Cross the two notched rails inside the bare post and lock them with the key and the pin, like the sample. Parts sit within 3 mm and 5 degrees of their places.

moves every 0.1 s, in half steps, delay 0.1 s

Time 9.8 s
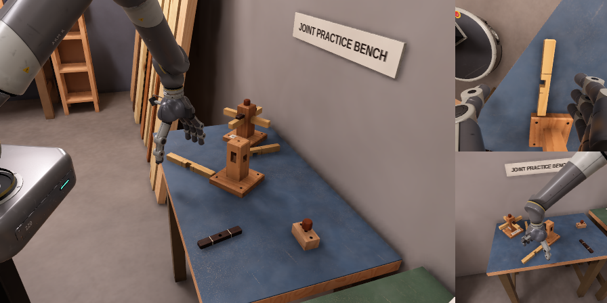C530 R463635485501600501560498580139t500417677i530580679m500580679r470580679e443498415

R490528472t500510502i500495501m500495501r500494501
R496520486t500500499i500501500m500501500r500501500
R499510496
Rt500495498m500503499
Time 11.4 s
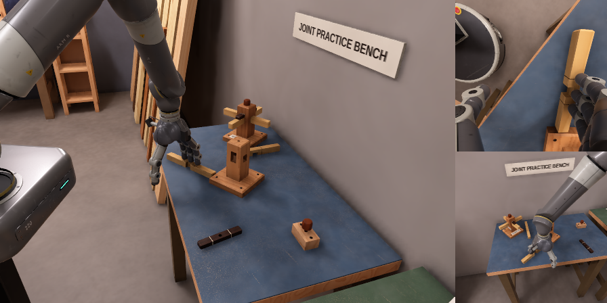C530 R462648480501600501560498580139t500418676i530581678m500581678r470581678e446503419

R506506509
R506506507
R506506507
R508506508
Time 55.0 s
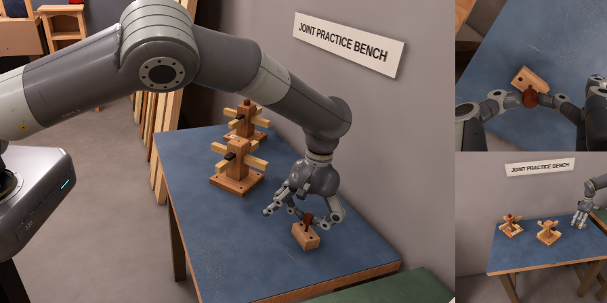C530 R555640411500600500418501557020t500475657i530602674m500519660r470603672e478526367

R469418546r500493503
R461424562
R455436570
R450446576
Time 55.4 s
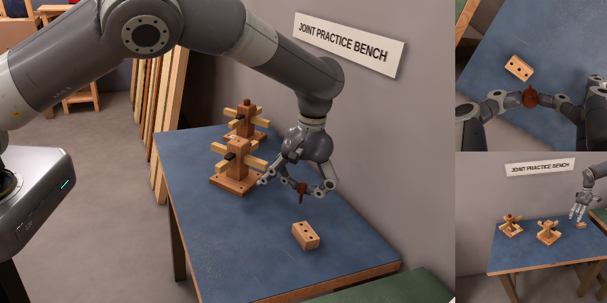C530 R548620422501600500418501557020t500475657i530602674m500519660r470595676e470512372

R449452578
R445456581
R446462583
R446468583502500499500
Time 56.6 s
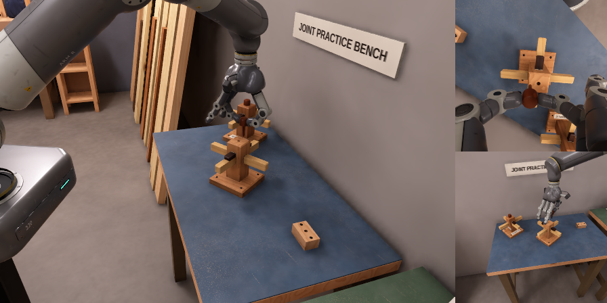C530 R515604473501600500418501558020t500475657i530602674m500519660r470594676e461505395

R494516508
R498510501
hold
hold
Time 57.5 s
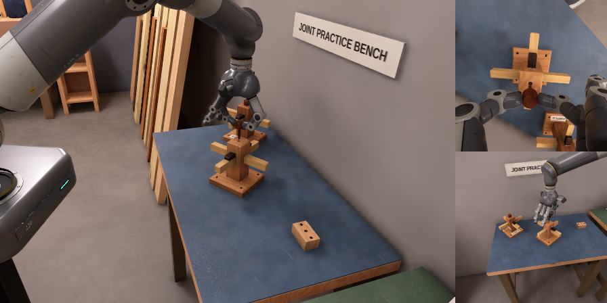C530 R513609476500600500418500557020t500475657i530602674m500519660r470594676e462507398

R500508500
R500510500
R500514500
R499516498
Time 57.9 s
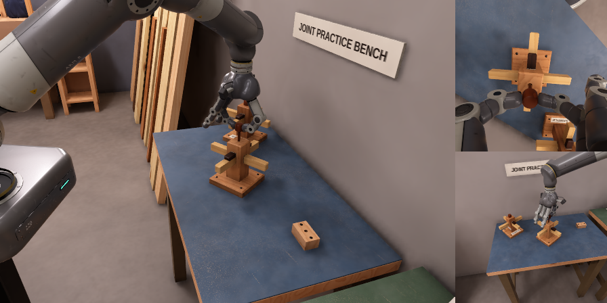C530 R513611476500600500418500557020t500475657i530602674m500519660r470594676e462508399

R499518498
R500520500
R500518500
R500514500
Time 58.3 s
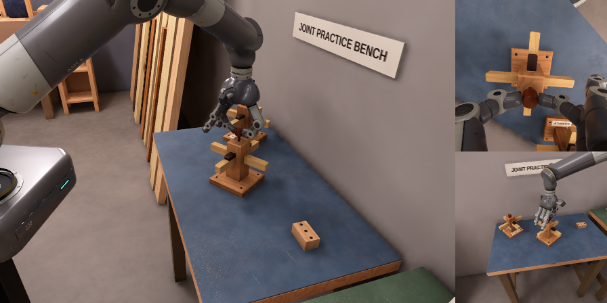C530 R513615476500600499418500557020t500475657i530602674m500519660r470594676e463509399

R500510500
R500510500
R500510500
R500508500
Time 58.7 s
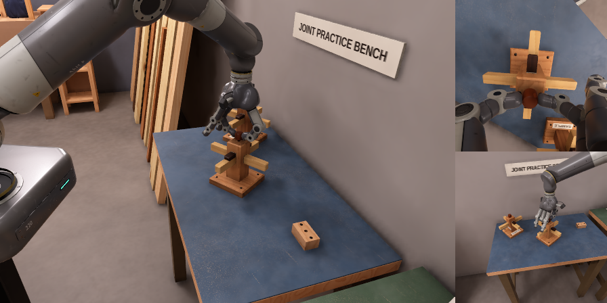C530 R513618476500600499418500558020t500475657i530602674m500519660r470594676e464511399

R500508500
R500506500
R500504500
hold
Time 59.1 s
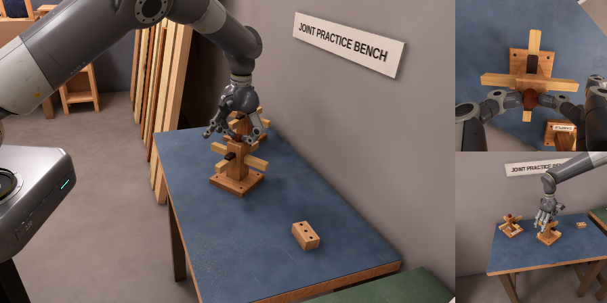C530 R513619476500600500418500558020t500475657i530602674m500519660r470594676e465511399

hold
Rt500505498i500505497m500491496
Rt500502500i500502499m500497499
Rt500499500i500501500m500501500
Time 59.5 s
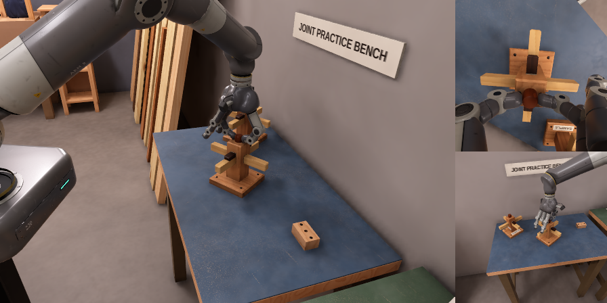C530 R513620476500600500418500558021t500475658i530603674m500519660r470594676e465511399

Rt500498500m500502500
R500502500t500496500m500503500
Rt500495500i500498501m500504500
Rt500494500i500511493m500508500r500514493
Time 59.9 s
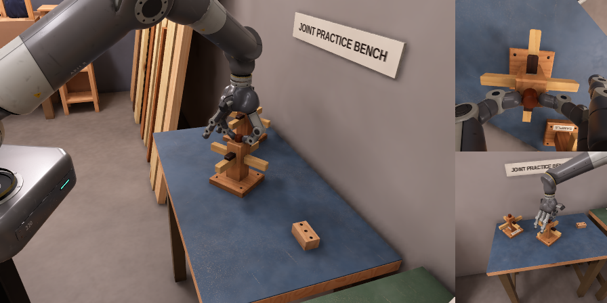C530 R513620476500600500418500557026t500472658i530602674m500522660r470594676e465511399

Rt500497500i500517489r500520489
Rt500499500m500506500
Ri500511491m500504500r500517488
R499498498t500498500i500508493m500503500
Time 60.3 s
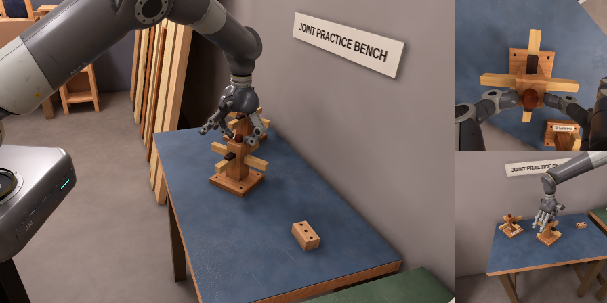C530 R513620476500600500418500557037t500469657i530617664m500530660r470614665e465511399

R499490498t500496500i500508493m500503500r500509493
R500480500i500508493r500505496
R497466497i500505496
R493452489t500497501i500503497m500503500
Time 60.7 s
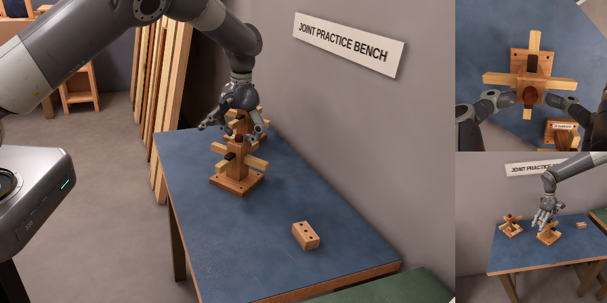C530 R513617476500600500418500557043t500466657i530623659m500532660r470623658e464510399

R486438481t500497502m500503501r500501499
R480430472m500503502
R473432464t500495507m500505507
R472440460t500497505
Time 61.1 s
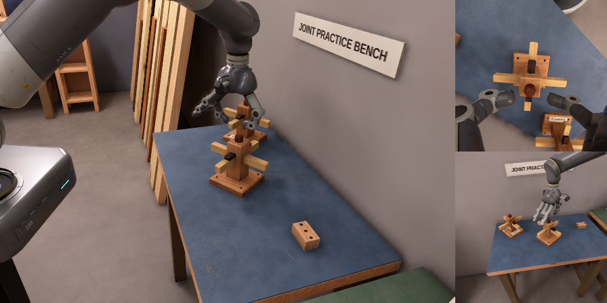C530 R508601470500600500418500557051t500462660i530624657m500537663r470624657e456499392

R475454463t500493510m500507510
R480470472
R489486484t500497506m500503505
hold
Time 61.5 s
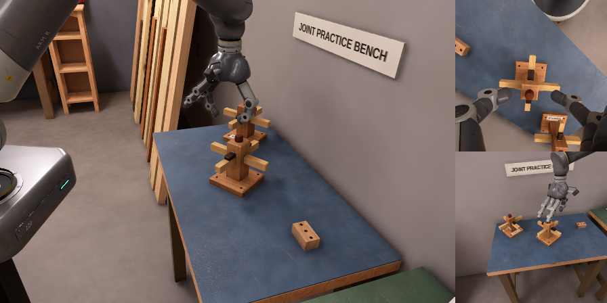C530 R504594464500600500418500557064t500456670i530625657m500544672r470624657e451493388

hold
hold
Rt500499499
Rt500499500
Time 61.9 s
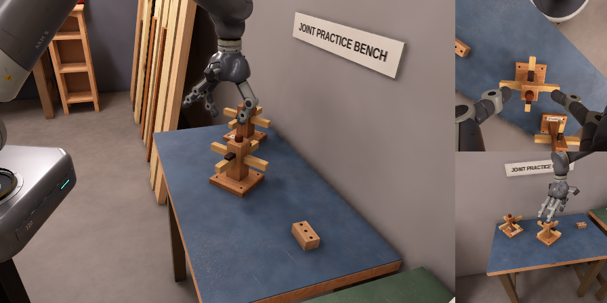C530 R504594464500600500418500557064t500456671i530625657m500544673r470624657e451493387

hold
hold
hold
hold
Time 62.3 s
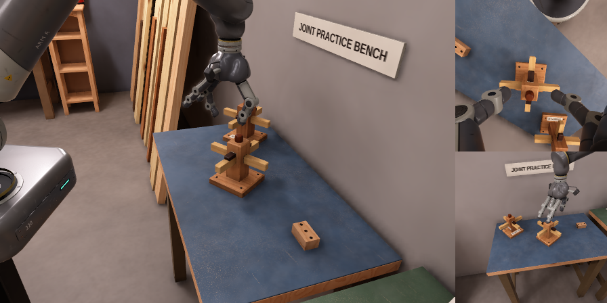C530 R504594464500600500418500557066t500455671i530625657m500544673r470624657e451493387

hold
hold
hold
hold
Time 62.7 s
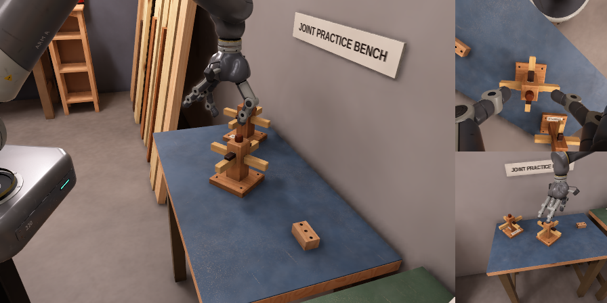C530 R504594464500600500418500557066t500454671i530625657m500544673r470624657e451493387

done
